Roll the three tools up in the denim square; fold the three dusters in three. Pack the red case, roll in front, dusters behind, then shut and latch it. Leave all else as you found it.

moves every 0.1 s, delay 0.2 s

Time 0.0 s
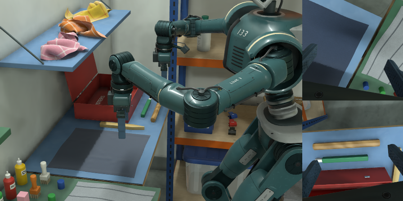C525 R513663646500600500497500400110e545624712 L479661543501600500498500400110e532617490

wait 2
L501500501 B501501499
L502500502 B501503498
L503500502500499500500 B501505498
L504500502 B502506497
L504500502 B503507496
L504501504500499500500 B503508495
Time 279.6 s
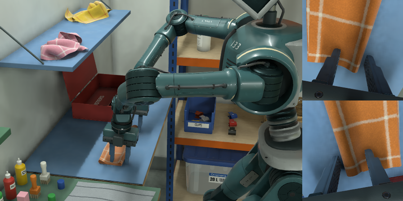C525 R482699610493600501401493514038e527605657 L474700554493600501598507482040e496603493

L500500500500500500497
hold
hold
R500501500500500500494 L500500500500500500496
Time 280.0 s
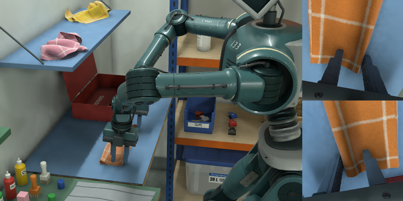C525 R482699610493600501401493514033e527605657 L474700554493600501598507482031e496603493

hold
hold
hold
hold
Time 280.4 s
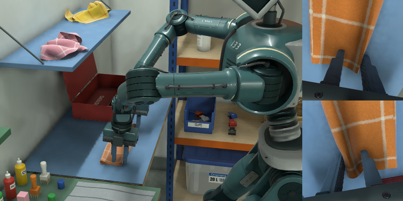C525 R482699610493600501401493514027e527605657 L474700554493600501598507482027e496603493

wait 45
R500501500500500500493 L500500500500500500493
hold
hold
hold
R501501500500500499493 L500501500500500500494
hold
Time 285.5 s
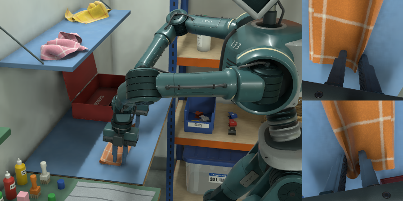C525 R482699610493600501401493515021e527605657 L474700554493600501598507482020e496603493

R500501500 L500501500500500500497
hold
hold
hold
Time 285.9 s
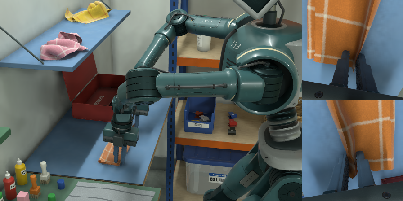C525 R482699610493600501401493514014e527605657 L474700554493600501598507482012e496603493

R499501500499500500493 L500500500500500500494
R500501500499500500493 L500500500500500500494
R500501500500500500494
hold
hold
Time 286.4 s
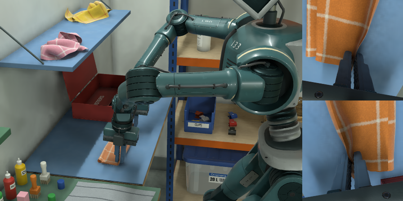C525 R482699610493600500401493514005e527605658 L475699554492600502598508482006e496603493

hold
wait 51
R498496501501501503500e500492500 L498498500500500503500e500495502
R497491501501502507500 L497493500501500506500e501488499
R496488500501502508500 L497489500501500507500e501490497
